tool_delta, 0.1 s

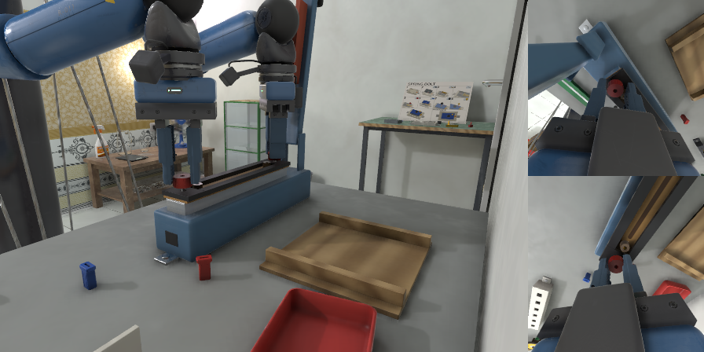R -109 112 437, 0 100 0, 100 0 9, 23. L 22 114 626, 0 100 0, 14 0 -99, 31. Base. Camera 224, 0 25 97, 100 -1 0

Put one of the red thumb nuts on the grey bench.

R500500500500500500496 L500500501500500555500 B500500500
